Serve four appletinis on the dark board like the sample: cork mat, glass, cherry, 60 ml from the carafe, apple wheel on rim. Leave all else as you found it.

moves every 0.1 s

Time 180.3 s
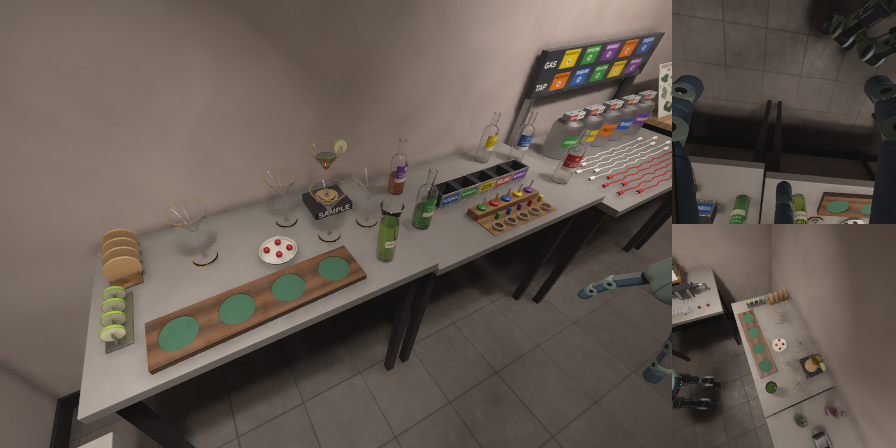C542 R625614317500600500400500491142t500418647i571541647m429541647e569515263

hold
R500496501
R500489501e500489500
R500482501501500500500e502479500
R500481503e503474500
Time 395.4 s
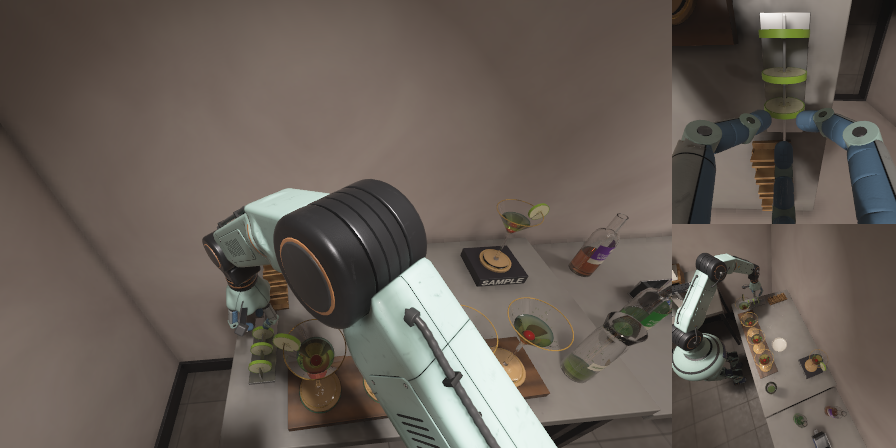C542 R456662347501600500408501540027t500479647i518511646m481511647e505550297

R500503501
hold
hold
hold
R500506500
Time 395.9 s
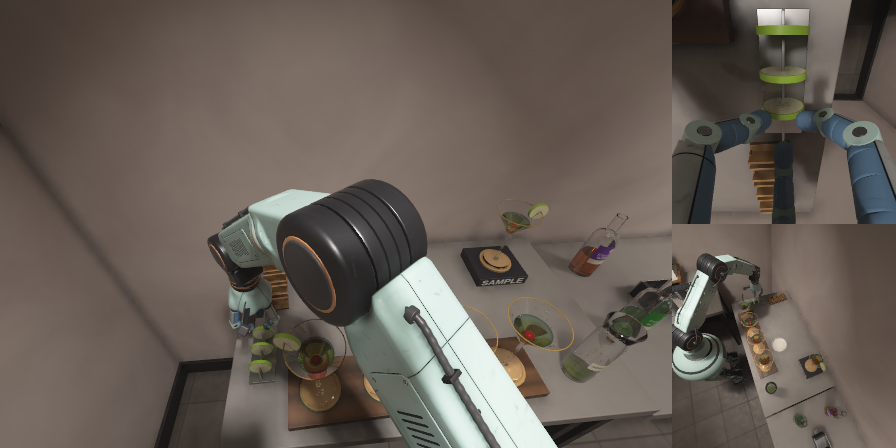C542 R456663347500600500408500540027t500479647i518511646m481511647e505550297

R500513500
R500518500
R500519500
R501517500
R500513500
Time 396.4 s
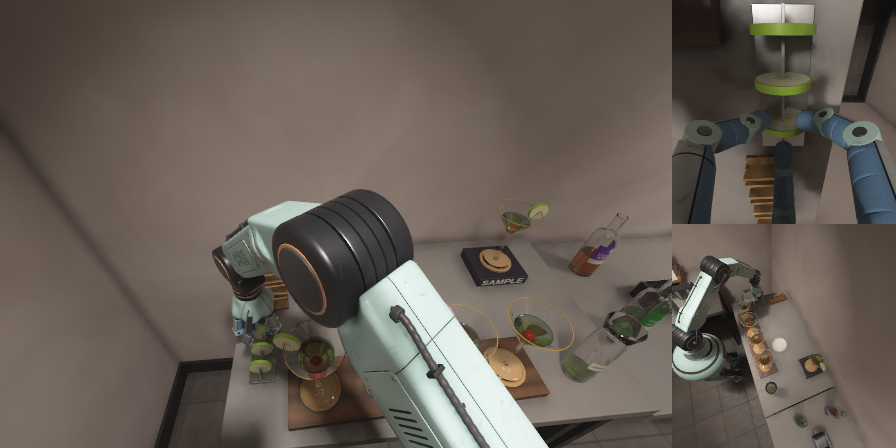C542 R456671348500600500408500540027t500479647i518511646m481511647e503554300

R500508499
R500502500
hold
Rt500505500i496498500m505497500
hold
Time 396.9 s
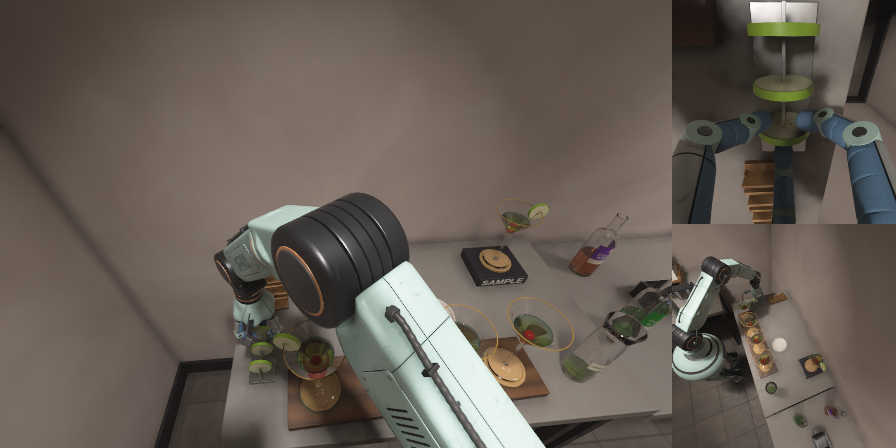C542 R456673347500600500408500540025t500480647i517510647m482510647e502555300

Rt500505500i496497500m505497500
Rt500505500i496497500m505497500
Rt500505500i496497500m505497500
Rt500505500i496498500m506497500
Rt500501500i495498500m501500499
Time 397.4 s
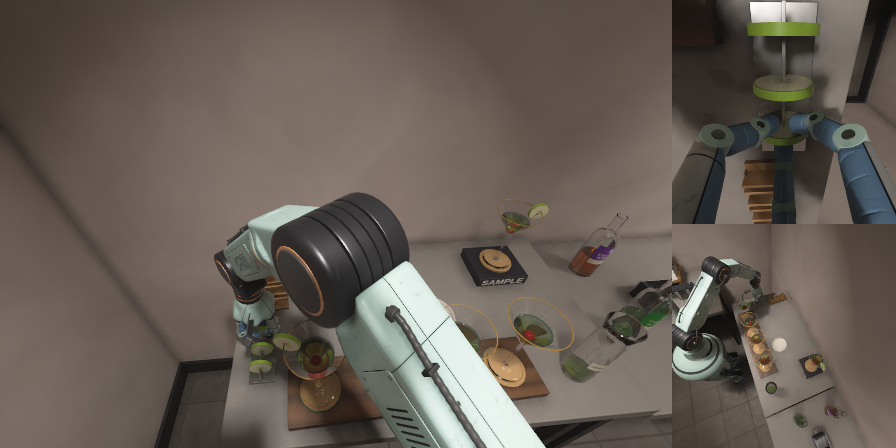C542 R456673347500600500408500540011t500487647i512506647m488507648e503555300

Ri495498500
Ri494497499
Ri494497499
Rt500504498i495498497m506497497
Rt500508497i492496495m511494495
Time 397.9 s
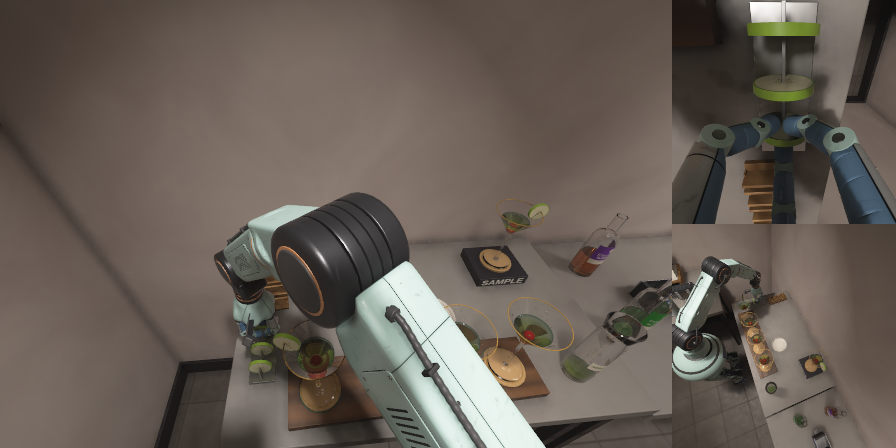C542 R456673347500600500408500540007t500488647i507503647m487507647e503555300

Rt500507497i492497495
hold
hold
R500490500
R500480500
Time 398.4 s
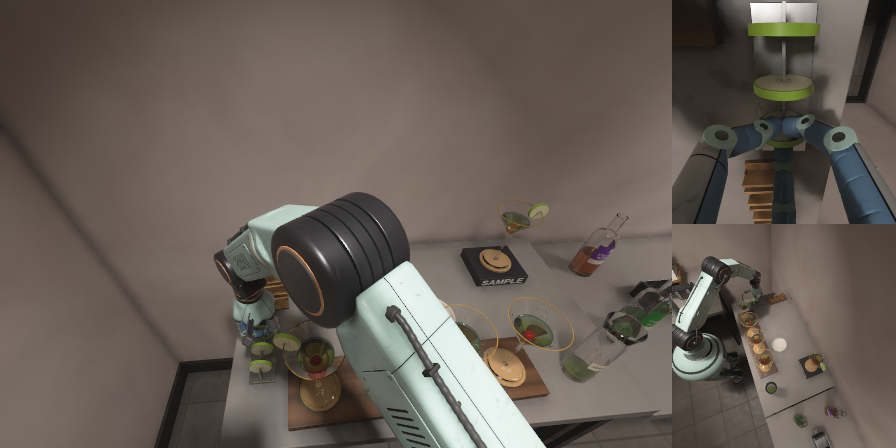C542 R456672347500600500408500540004t500491646i507502646m488507647e503554300

R503471499500501499500
R508466498499504497500
R517462498498509494500
R526461497498513492500
R530462496497515491500
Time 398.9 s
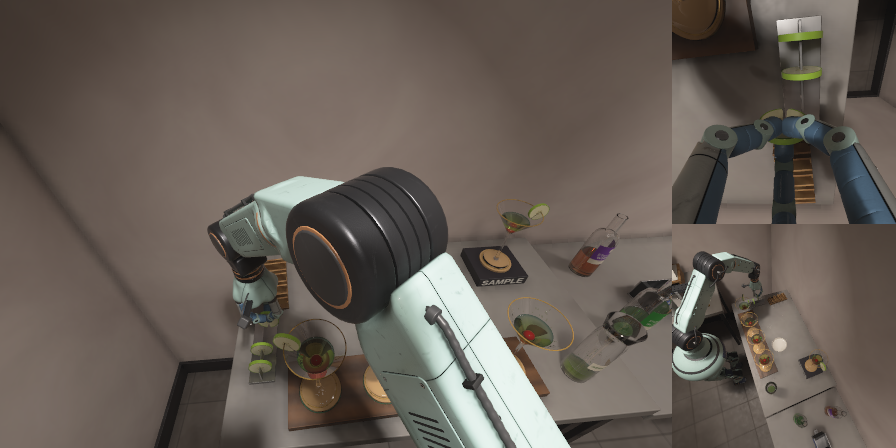C542 R463653346507600498414507551004t500491646i506502646m488507647e509544295

R532463496497516490500m510494494
R531467497497517490500i494498496
R531470496497517490500
R532474496497516489500
R532476496497516489500i493499497
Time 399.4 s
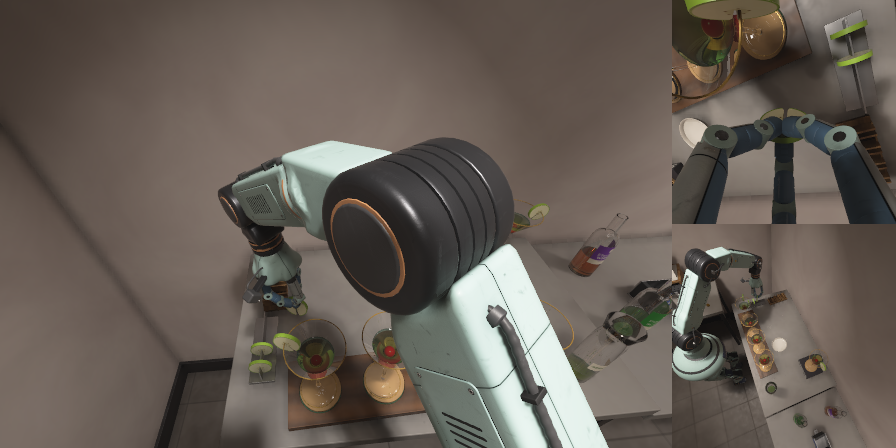C542 R481636344523597489436524573004t500491646i506502645m488507647e516537292

R531478496497516490500m510493495
R532481497496517490500
R532484497496517490500
R531486497497516490500
R531489496497515490500
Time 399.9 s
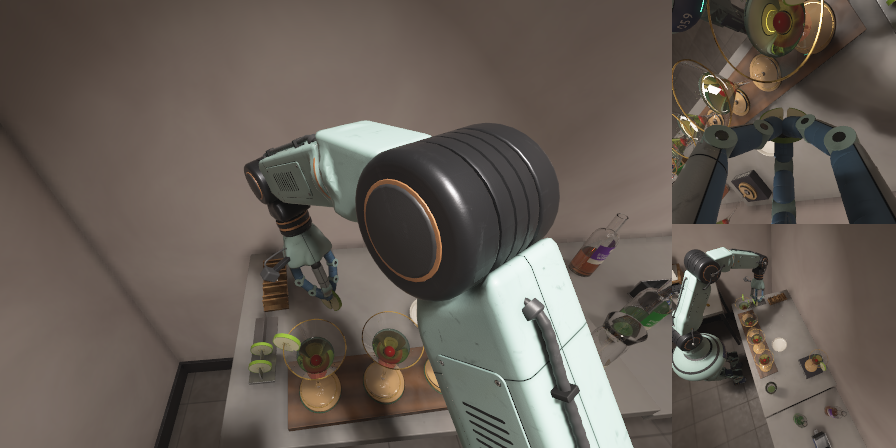C542 R498625342534591474467537587004t500491646i506502645m488507647e522534293

R531493496497515490500
R529496497497515490500
R525498497498513491500
R519501498498510494500
R513501498499507496500
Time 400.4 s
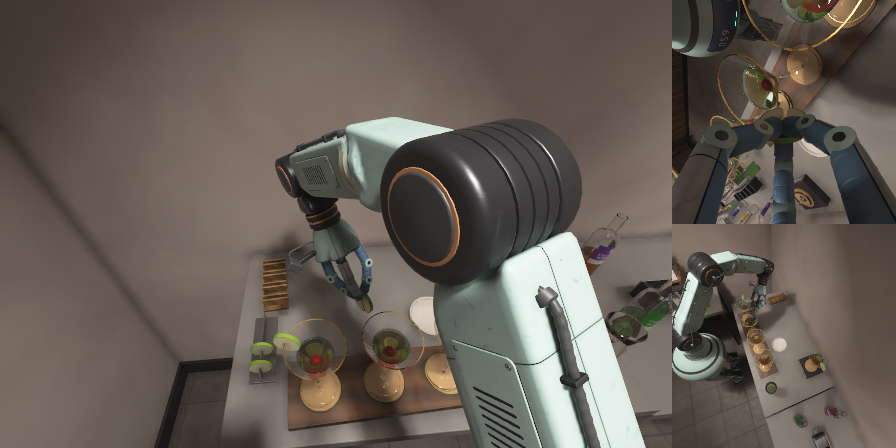C542 R513623340539584461495544590004t500491646i506502645m488507647e526535296

R507501499
hold
hold
R500502500497500499500i494500497m510493494
R500503499495501498500
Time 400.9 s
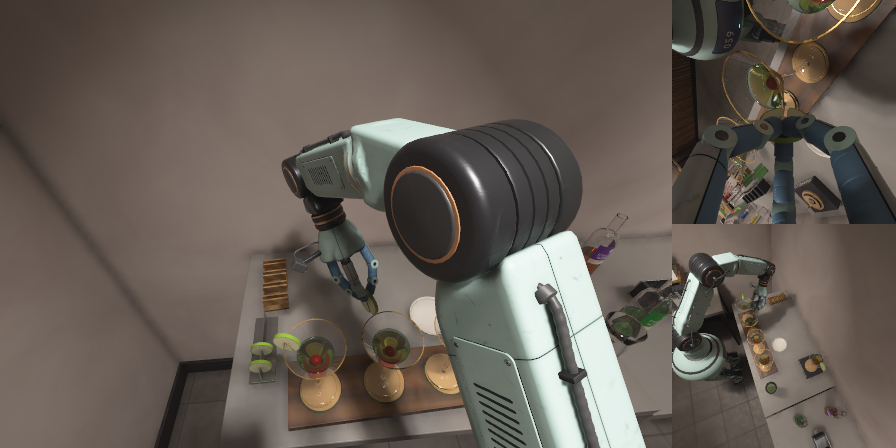C542 R515623340540582459499545589004t500491646i506502645m488507647e527536297

R501505499495502498500
R502505498497501499500
R502506497
R503507496
R503508496
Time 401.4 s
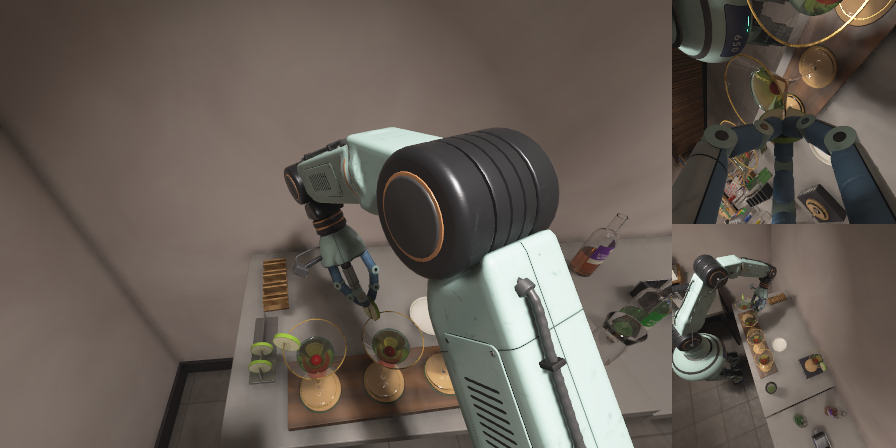C542 R516627338541579454501550587004t500491646i506502645m488507647e526538299

R504509495
R504510494
R503509495i496500498m508494495
R502506497t500501500i499500500m503498499
Rt500499500i501501500m499501500
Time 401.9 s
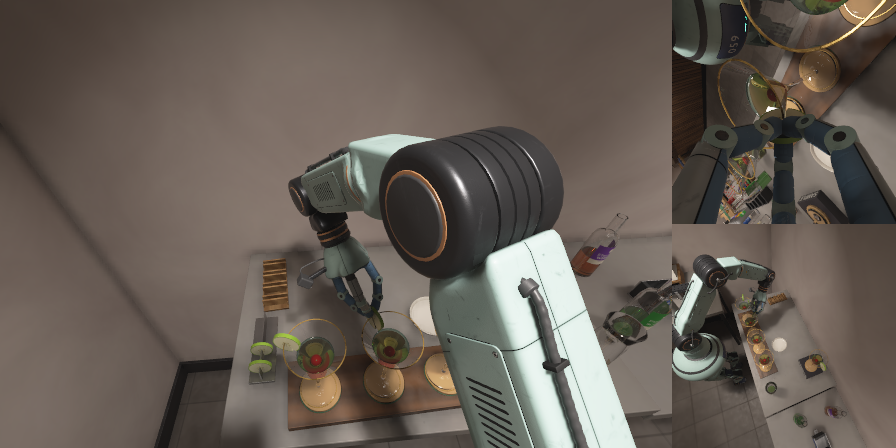C542 R517631336541579454501549587004t500491646i506501645m488506647e526537299

Rt500496500i503503500m497502500
Rt500494500i505504501m496503500
Rt500489500i512509501m493505499
Rt500492500i509507501m496503499
Rt500495501m498501500
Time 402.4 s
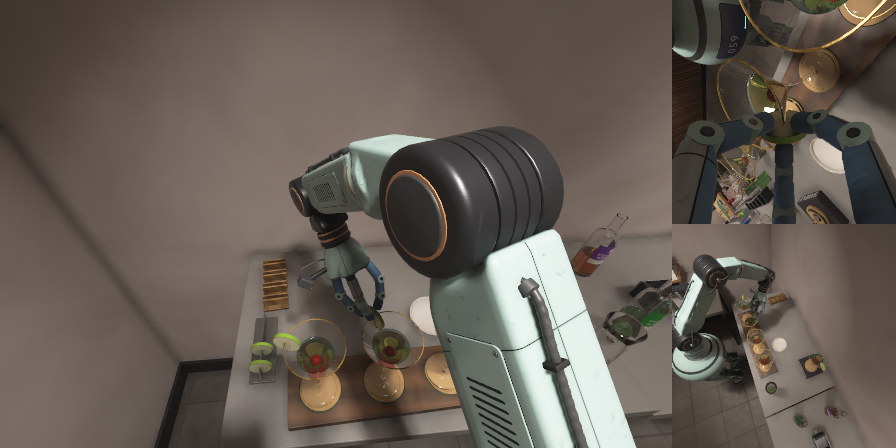C542 R517631336541579454501550587024t500480646i516508646m481511647e526537299

hold
hold
R497493504m501500500
R494485508
R491480511
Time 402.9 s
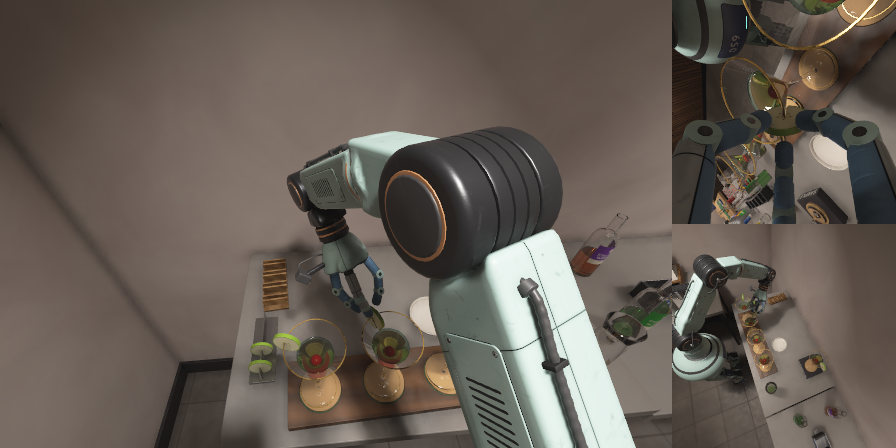C542 R516628337541579454501549587026t500479647i518510646m481511647e526537299

R487479512500499501500
R477484509501495504500
R466491505502490506500
R457497503503487508500
R453501502503486509500
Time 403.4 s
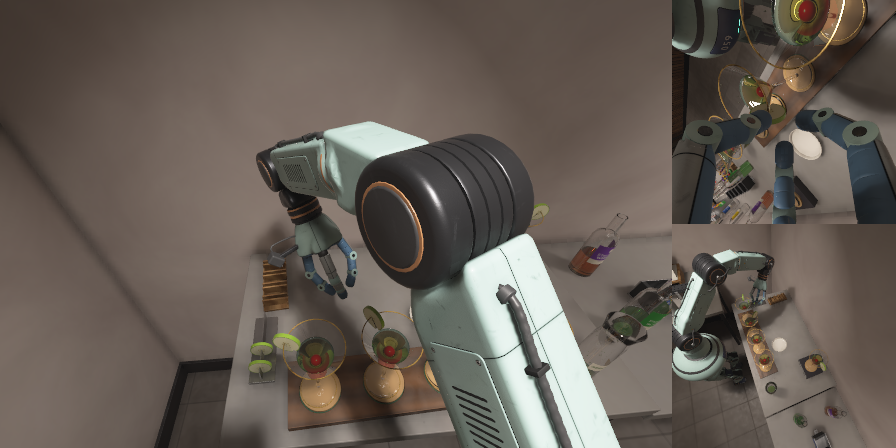C542 R501621341539584462486547587026t500479647i518510646m482511647e521539298

R453506502503485510500
R455510501503485510500
R458514501503485510500
R462516500504485510500
R467518499504485510500
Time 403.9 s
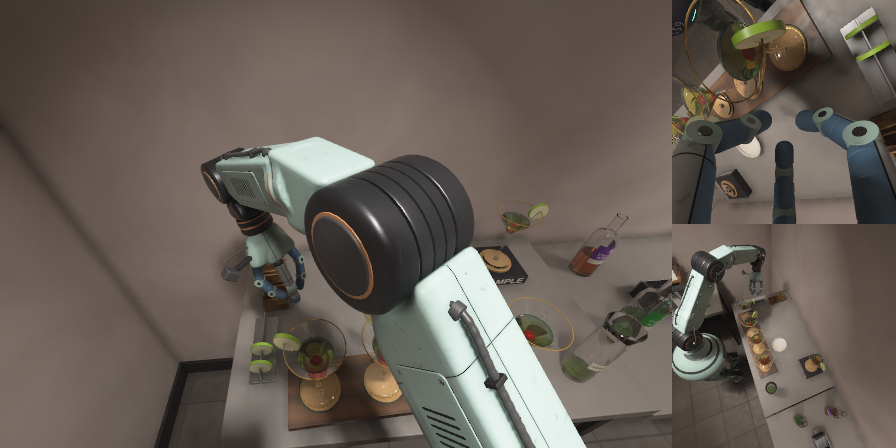C542 R478627342533592477454537581026t500479647i518510646m482511647e511542295

R471519499503485511500
R474521498503485511500
R477523498504485511500
R481525496504485510500
R485527496503485510500
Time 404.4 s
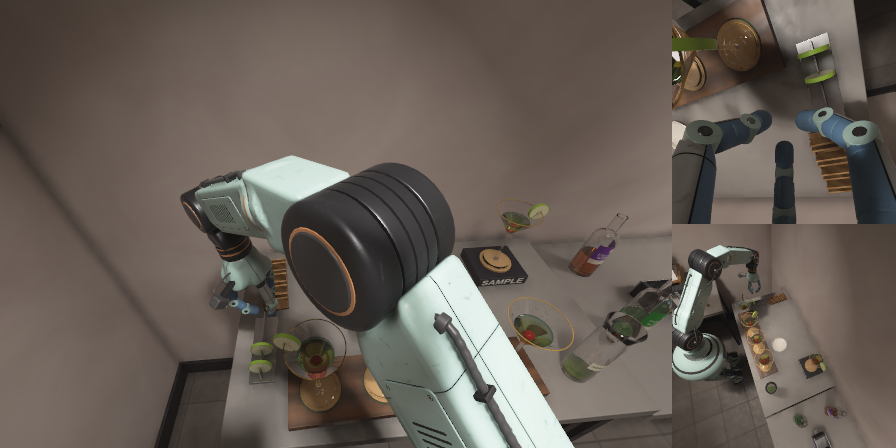C542 R464639341519598490428521566026t500479647i518510646m482511647e508543292

R488531495503485511500
R490534494504485510500
R492535493504486509500
R493534493503488508500
R496528494502492506500
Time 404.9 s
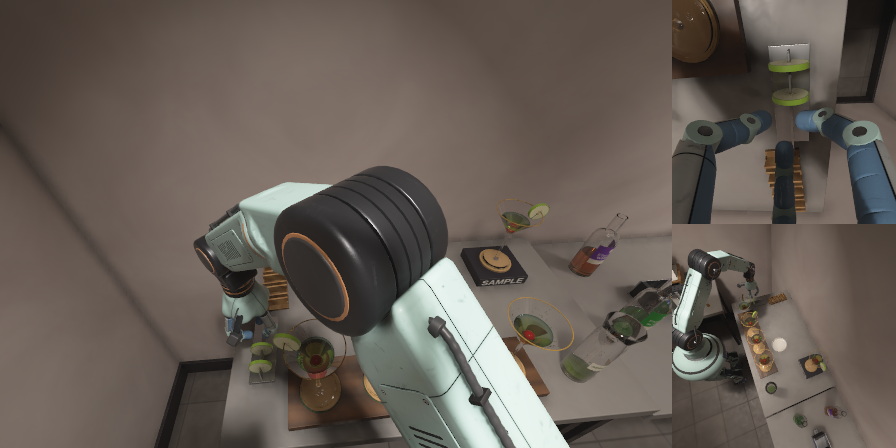C542 R458658338504600499411504544026t500479647i518510646m482511647e506543292

R498518496501495504500
R499510498500497503500
R500503499500499501500
R500500500
hold
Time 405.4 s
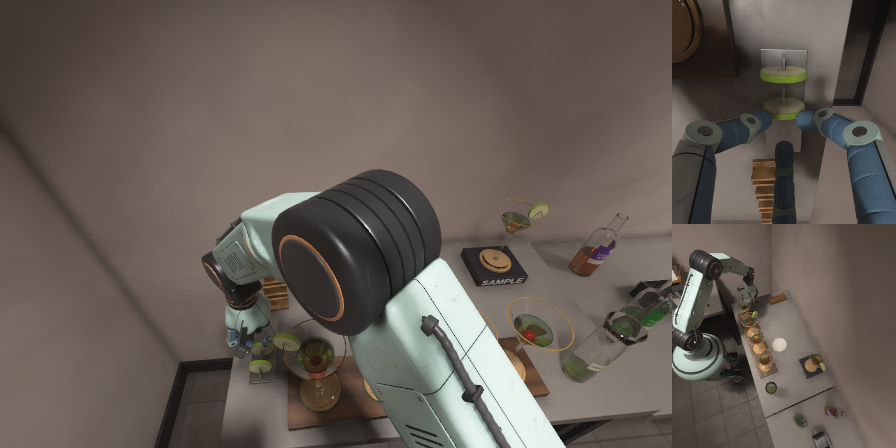C542 R457663337500600500408500540026t500479647i518510646m482511647e506544293

R500501500
R500507500
R500513500
R500517500
R500519500
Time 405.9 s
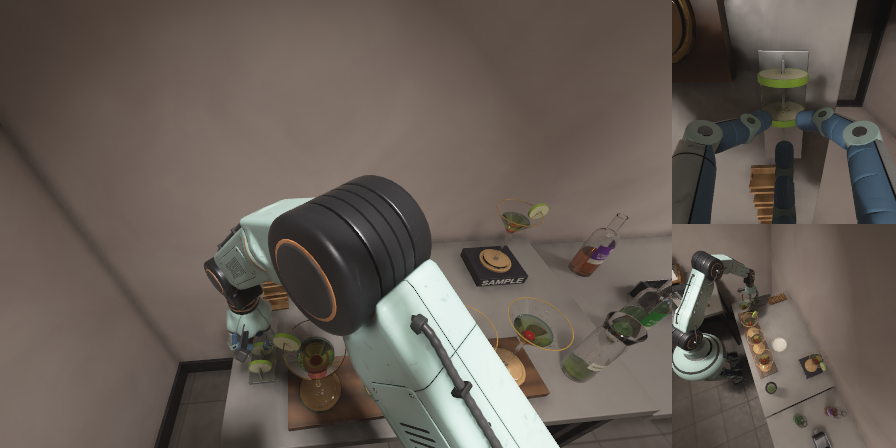C542 R457667337500600500408500540026t500479647i518510646m482511647e504547294

R501517500
R501513500
R500507500
hold
hold
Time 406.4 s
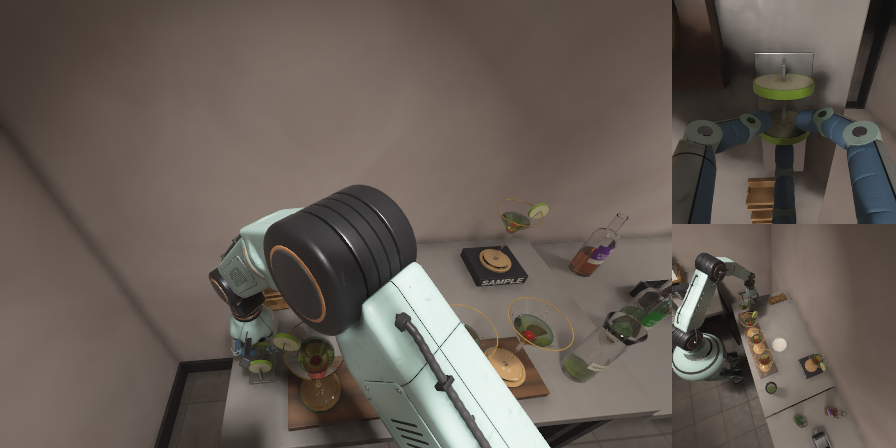C542 R457673337500600500408500540026t500479647i518510646m482511647e503550296

R500500499t500505500i496498501m505497500
hold
R500500500t500506500i496498500m505497500
Rt500505500i494497500m505497500
Rt500505500m505497500
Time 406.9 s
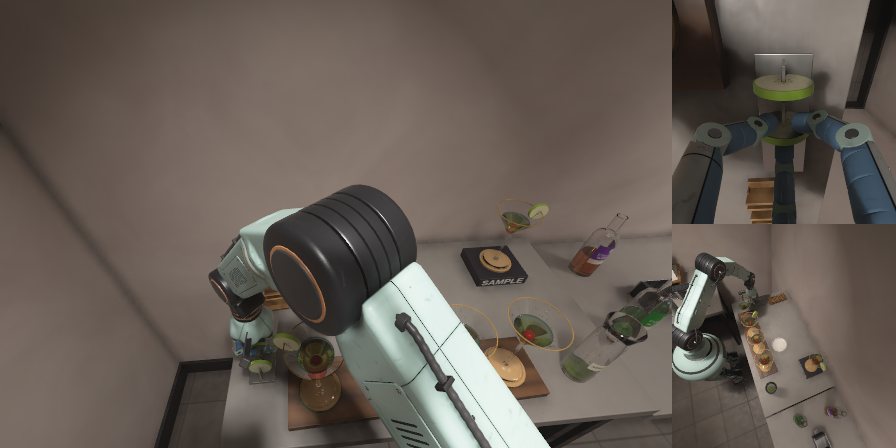C542 R457673337500600500408500540014t500486647i513508647m487508647e503550296

Rt500506500i495497500m505496500
Rt500500499i494497499m501499499
Rt500499499i493497499
Ri493497499
Rt500505499i495498497m508496497
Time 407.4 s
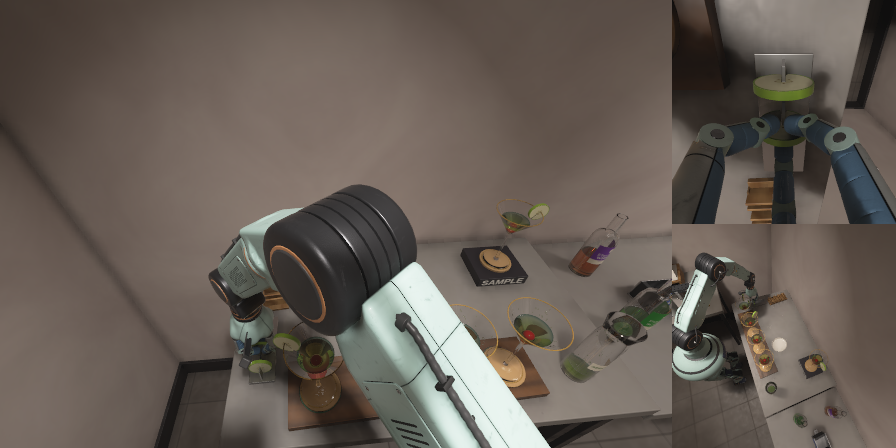C542 R457673337500600500408500540008t500487646i508504648m487507648e503550296

Rt500508497i492496494m512493494
Rt500508497i492497494m513493494
hold
hold
R500490500i493500497
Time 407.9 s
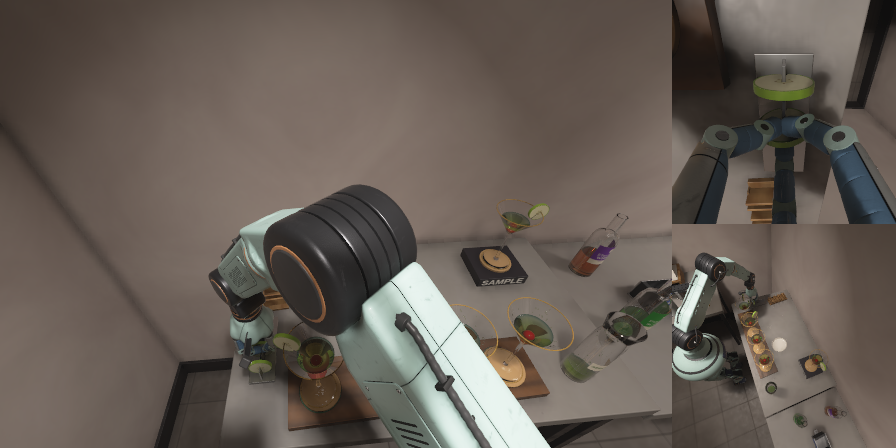C542 R457673337500600500408500540003t500491646i506501645m489507648e503550296

R500480501m511492494
R502474503500501500500
R505471506499503498500
R514469513499508495500
R523469520498512493500
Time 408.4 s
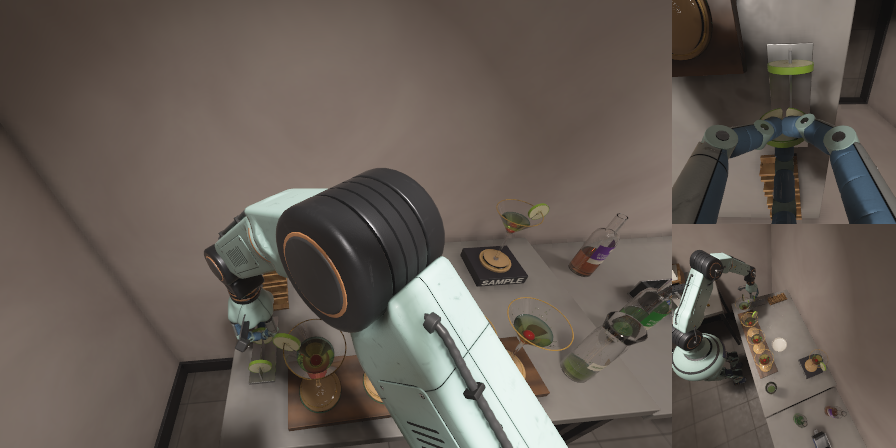C542 R460659340503600499411503545003t500491646i507501645m489507648e507544293

R531468522497514492500
R536467521497514491500
R540467519498514491500i493501497
R541469517498514491500
R544471515497514491500
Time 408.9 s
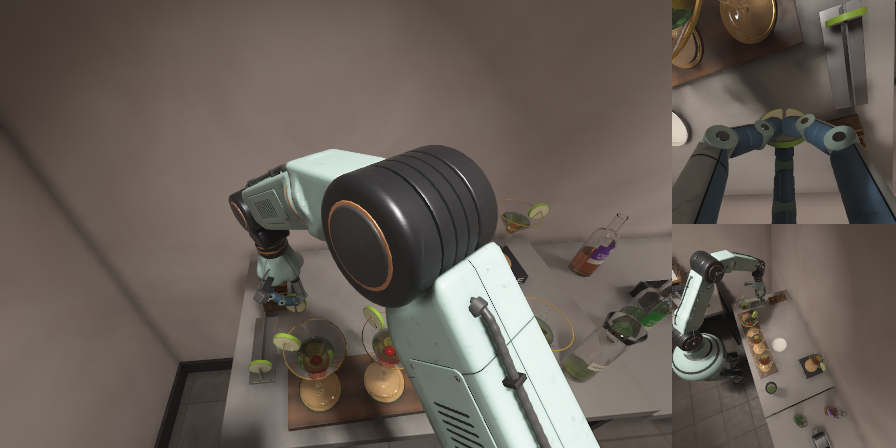C542 R480642351517598492427518566003t500492646i506501645m489507648e516540296

R546474512497514491500
R547477509498515491500
R548479507498515490500
R551482504497515490500i493502497m512491493
R551484501497515490500
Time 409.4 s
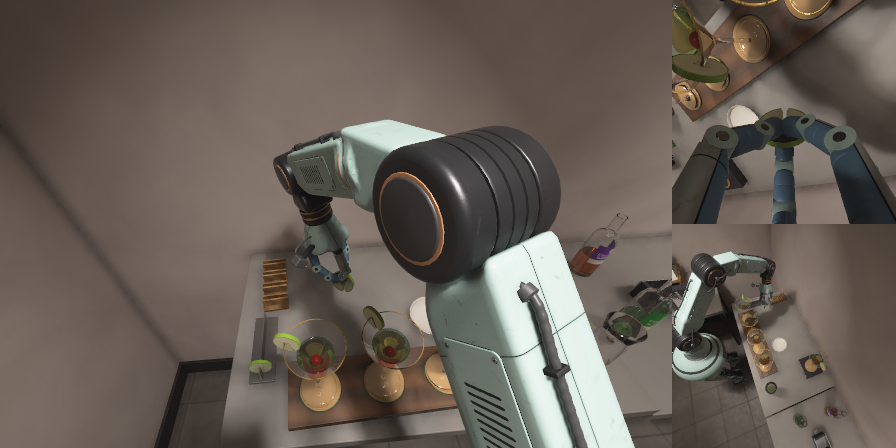C542 R507629355529594481453532582003t500492646i507502645m489507648e526536298

R552487497497515490500
R553490493497515490500
R552493488497515491500
R551495485497514491500
R546497483498513492500
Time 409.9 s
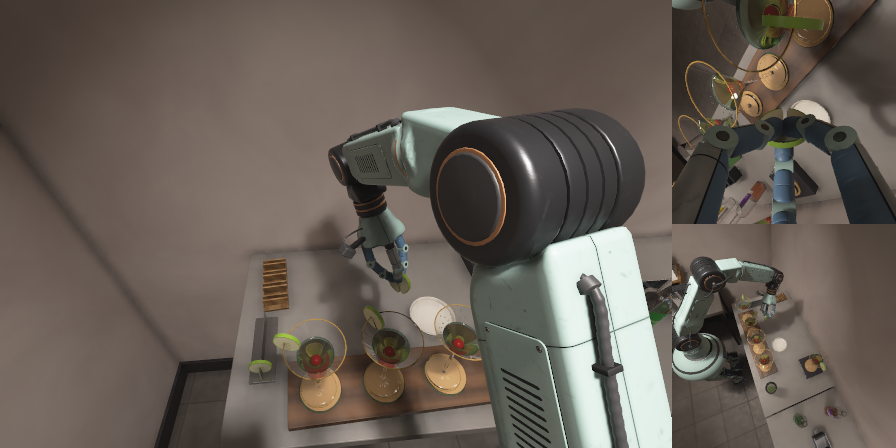C542 R535624350537587467483541589003t500492646i506502645m488507648e537533297

R540499483498511493500
R530500486498508494500
R519500490499505496500
R509500495
R503500499500501499500
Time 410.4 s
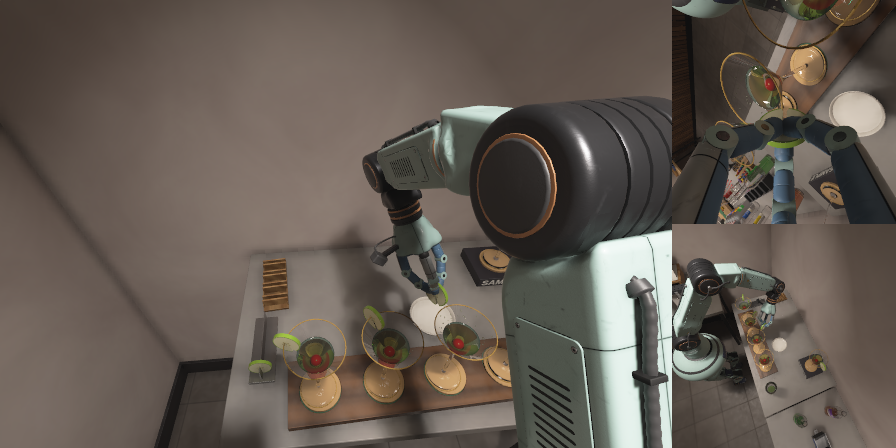C542 R549624344539583460499544590003t500492646i506502645m488507648e542530296

R500500500
hold
Ri493502498m513491492
R501502499499500497500
R501505498498500495500
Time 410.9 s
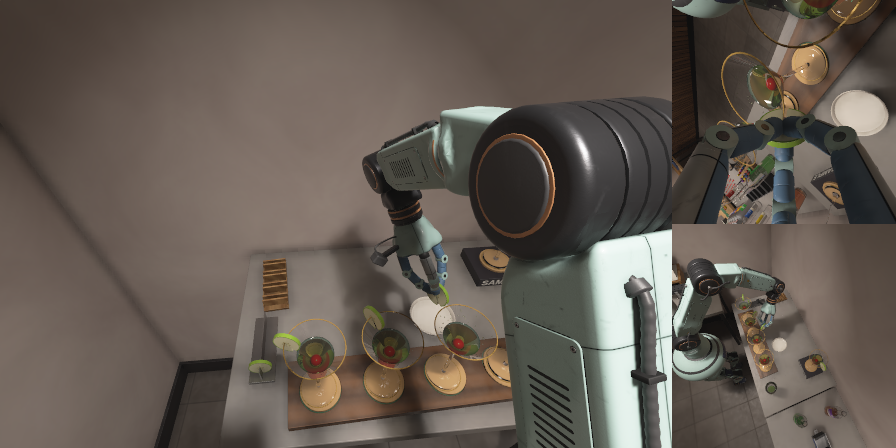C542 R550624344541582459500544590003t500492646i506502645m489507648e542530296

R501507498498500495500
R502506497498500497500
R503506496
R503507496
R503509495
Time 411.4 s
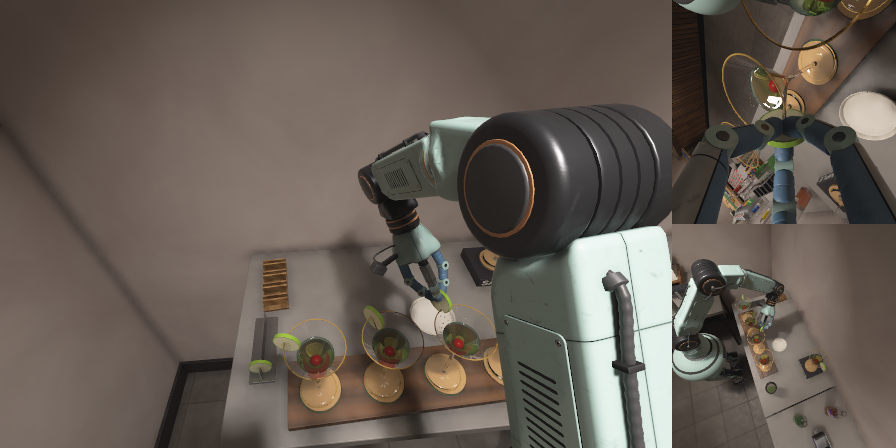C542 R551627342544579457502547588003t500492646i506502646m489507648e541532298

R503510494
R504510494
R504509495t500503498i495501498m510493494
R502506497t500501499i498500499m503498498
Rt500499500i501501500m499501500
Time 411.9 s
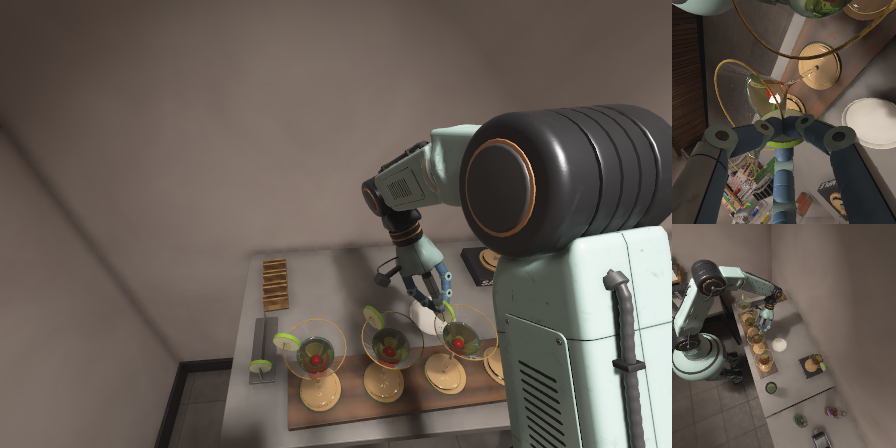C542 R553632339544579457502547588003t500491645i506501645m488507648e541532298

Rt500497500i503502500m497502500
Rt500495500i505503500m496502500
Rt500488501i512508501m493504499
Rt500491501i510508501m495503499
Ri506506501m498501499
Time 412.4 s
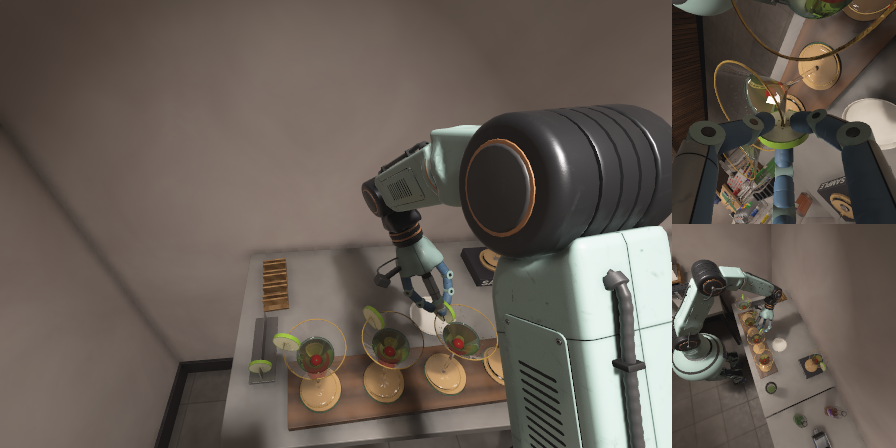C542 R553632339544579457502547588024t500480646i516508646m481511647e541532298

hold
hold
hold
hold
R498492505
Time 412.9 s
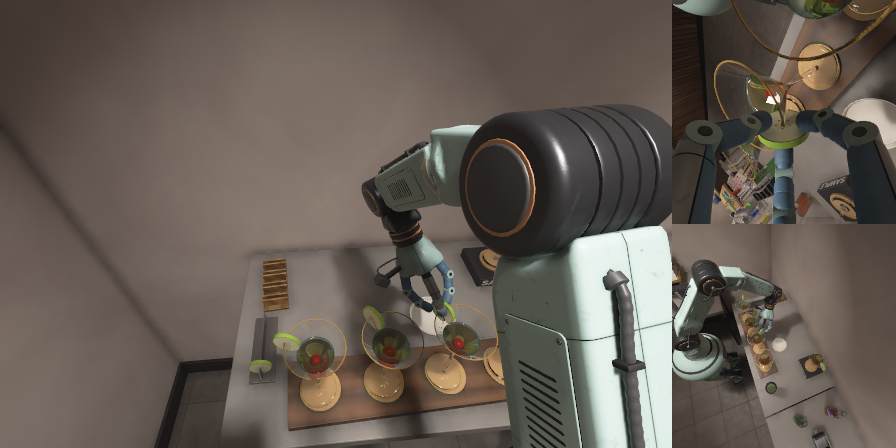C542 R553632339544579457502547588026t500479646i518510646m481511647e541532298

R494484509t500499500i501500500
R487480511
R480479510501499500500
R468481508501497501500
R458484504501495503500
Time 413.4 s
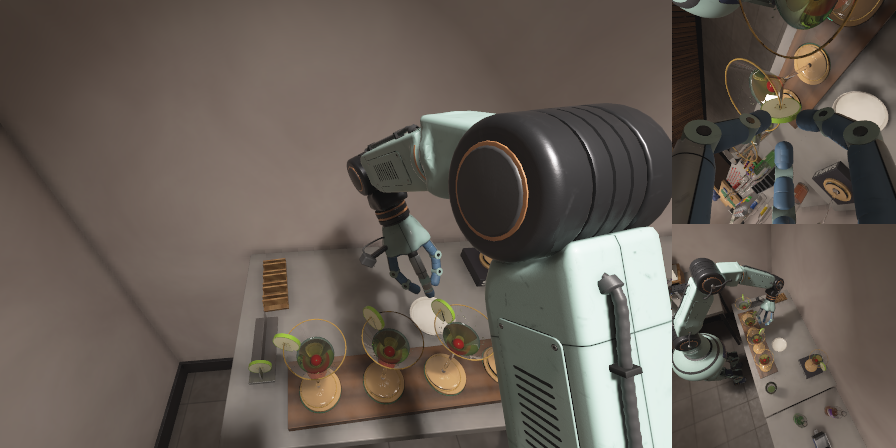C542 R544622344545580459500546589027t500478646i519510646m481511647e538532297

R450487503501494504500
R449489502501494504500
R449492502501493505500
R447495502501492506500
R447498502501491506500
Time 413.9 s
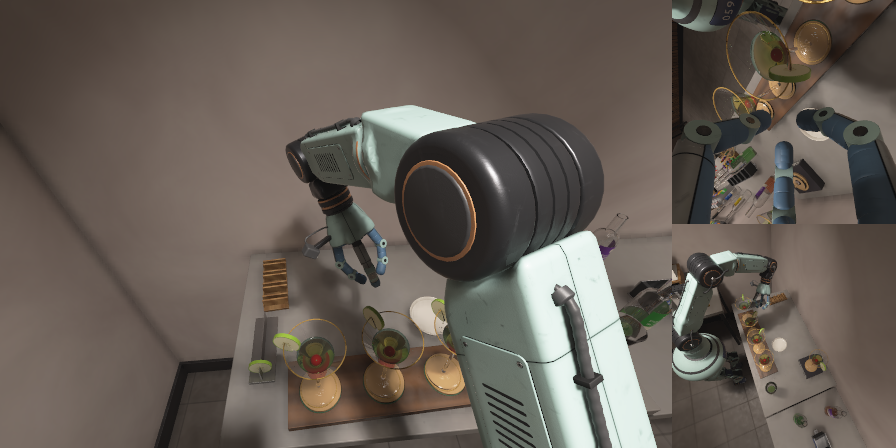C542 R516617345543584467485543589027t500478646i519510646m481511647e528534295

R447502501501491506500
R448508501501490507500
R450513501502488508500
R452519500502487509500
R454525499502486510500
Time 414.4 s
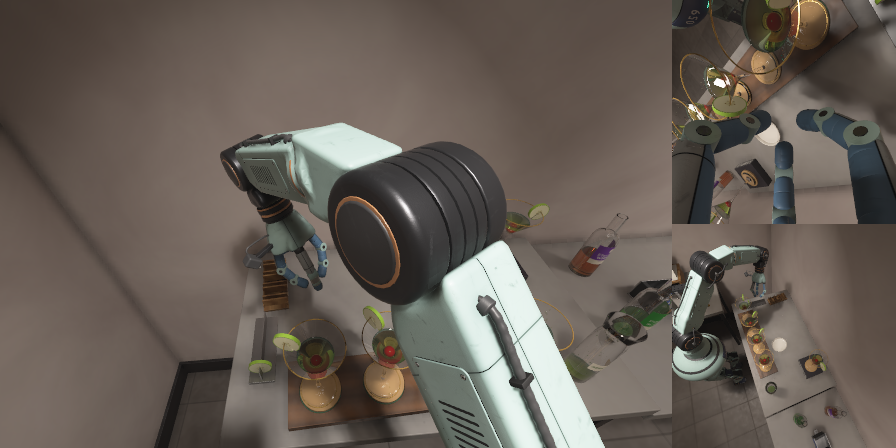C542 R488622346537590477461538584027t500478646i519510646m481511647e515540295

R458530498503485511500
R462532497503485511500
R467534496502485511500
R471535494502485511500
R475536491503484511500
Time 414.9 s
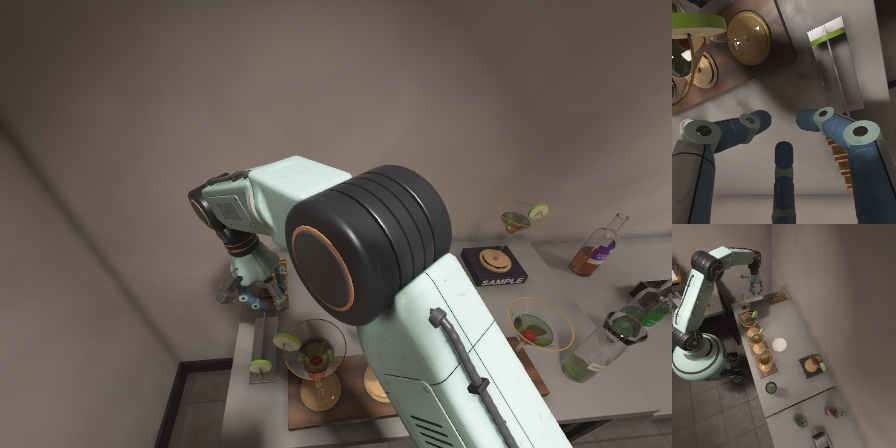C542 R468640344524596489433525570027t500478646i519510646m481511647e507545294

R478534487503484511500
R483532482503485511500
R487531478503485511500
R493527475502486510500
R497523474502488508500
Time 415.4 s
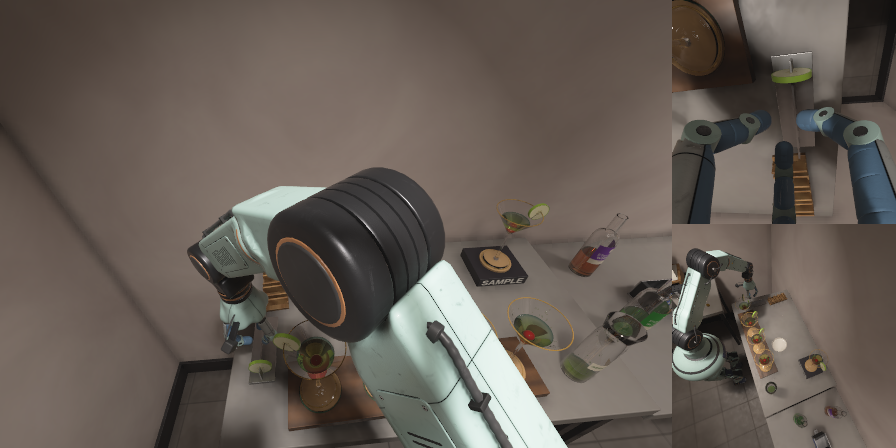C542 R459657334507600499413507549027t500478646i519510646m481511647e506542290

R499517478501491506500
R501511483500494505500
R501505491500497503500
hold
hold
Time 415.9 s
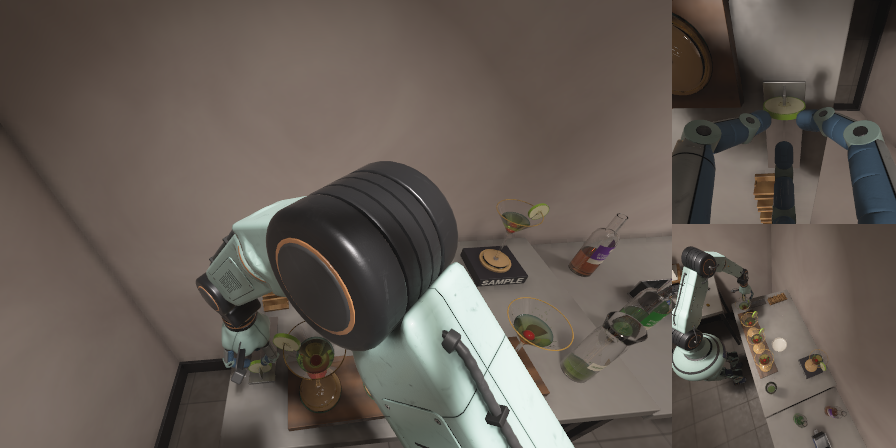C542 R459663327500600500408500540027t500478646i519510646m481511647e506540288

hold
R500507500
R499513500
R499517500
R500519500
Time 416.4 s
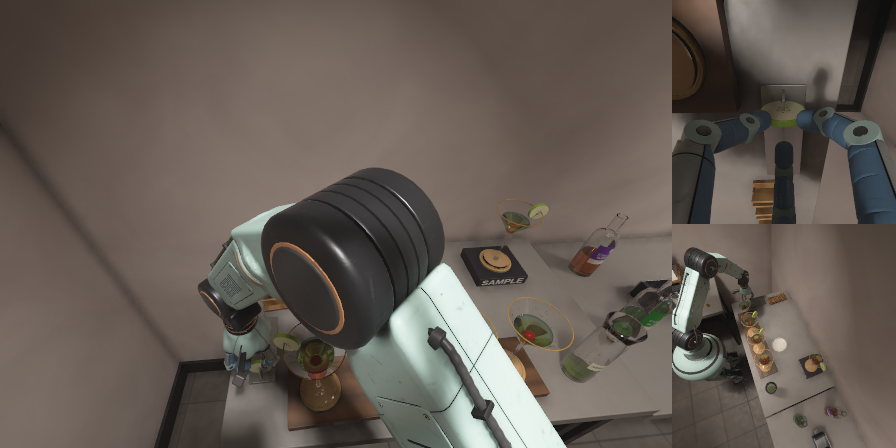C542 R458667327500600500408500540027t500478646i519510646m481511647e505542289

R501517500
R500513500
R500507500
hold
hold
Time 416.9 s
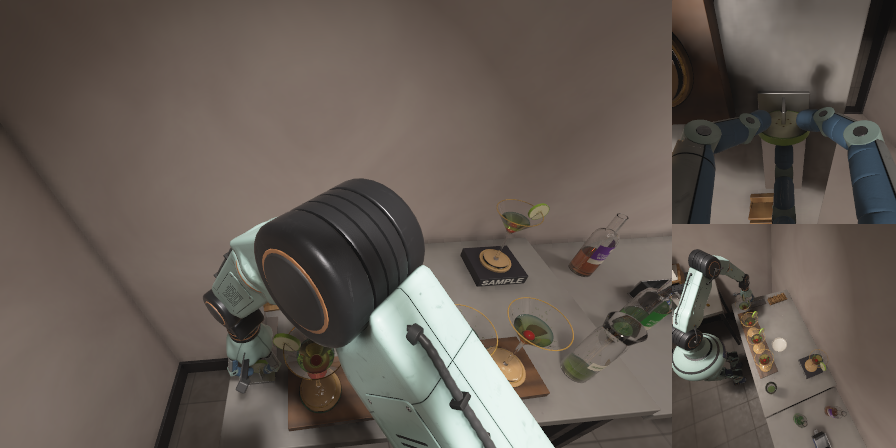C542 R458673327500600500408500540027t500478646i519510646m481511647e503546291

Rt500505500i496498500m504497500
hold
Rt500505500i496498500m504498500
Rt500505500i496498500m505498500
Rt500505500i496498500m505498500
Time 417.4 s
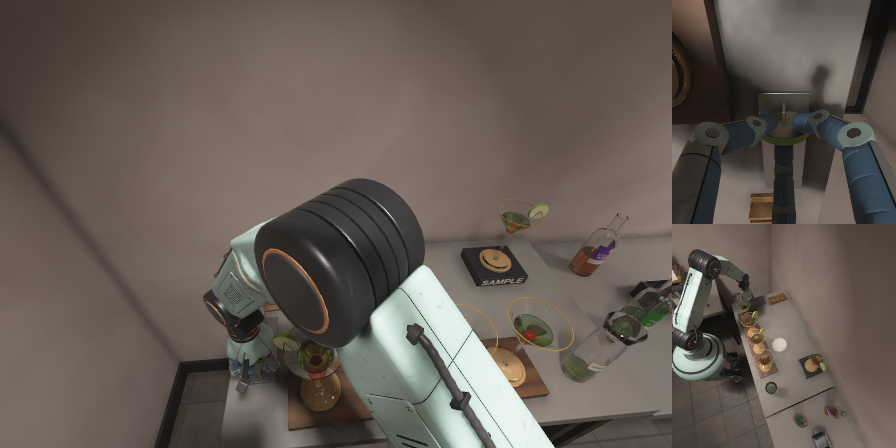C542 R458673327500600500408500540016t500485647i514508647m486508647e503546291

Rt500505500i496498500m505497500
Rt500505500i495498500m501499500
Rt500499500i495497500
Ri495497500
Ri494497500
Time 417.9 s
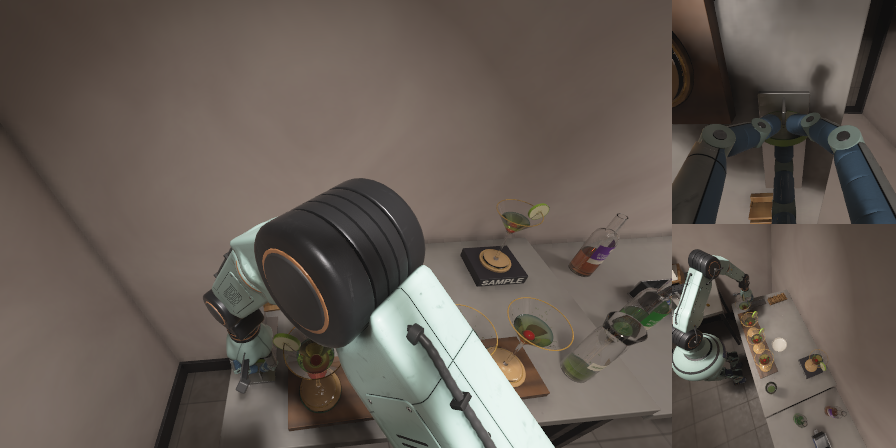C542 R458673327500600500408500540010t500487647i510505648m487507648e503546291

Rt500501500i497499499m503499499
Rt500505498i494497496m507496496
Rt500508496i491496493m511494494
Rt500507497
Ri493498496
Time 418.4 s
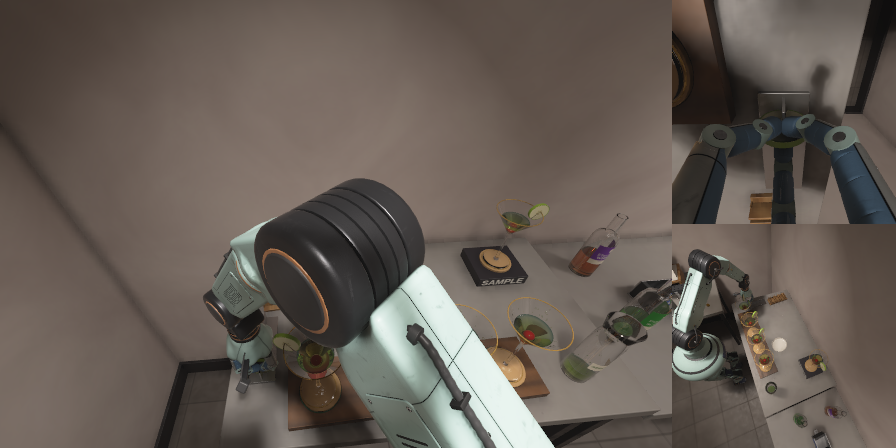C542 R458673327500600500408500540004t500490645i506502645m488506647e503546291

hold
Rt500504498
hold
hold
R500491500
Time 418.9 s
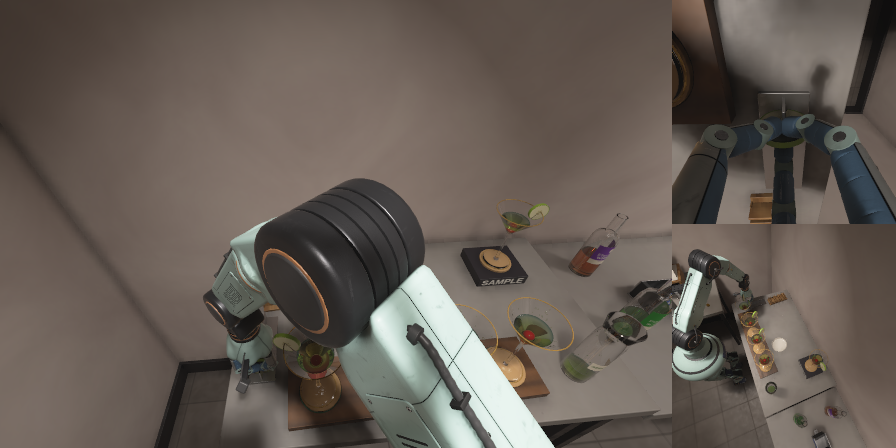C542 R458673327500600500408500540004t500491646i506501645m488507647e503546291

R500480501
R502471506500501499500
R505467513499502498500
R510467524499504498500
R515467533499506497500
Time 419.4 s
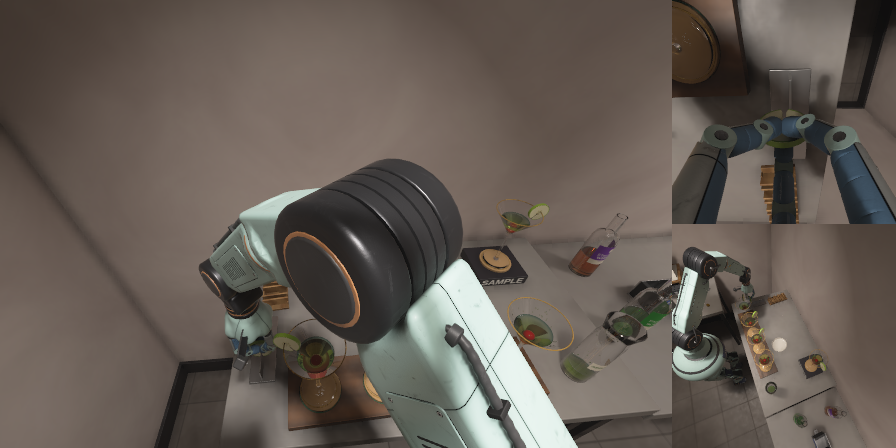C542 R461658333502600500410502543004t500491646i506501645m488507647e509540289

R520469535499507496500
R525469535499507495500i493500497
R530470533499508495500
R534472529499508495500
R539474526499508495500
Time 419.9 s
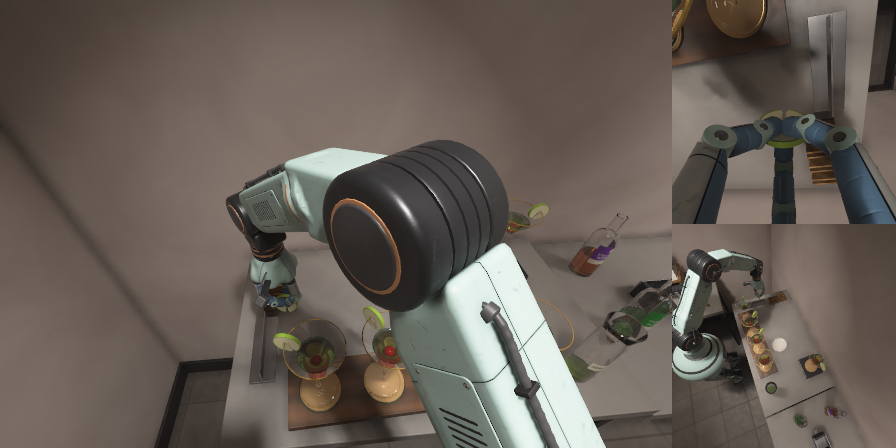C542 R475642350509599496417510555004t500491646i506502645m488507647e517538294

R542477522498508494500
R545479517498509494500
R547481514499509494500
R549483509499509494500
R550485505498509494500
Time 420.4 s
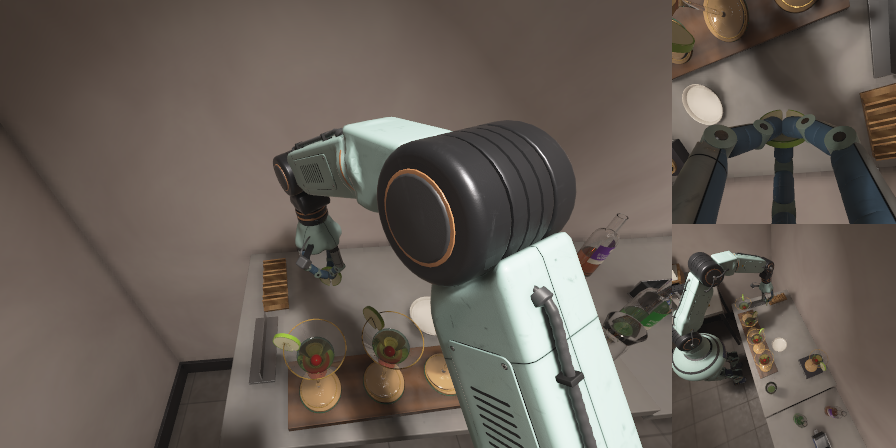C542 R500630359518598491428519567004t500491646i506502645m488507647e527534296

R551486502498509494500
R551487499499510494500
R551487495498510493500
R551488493498511493500
R551489490498511492500
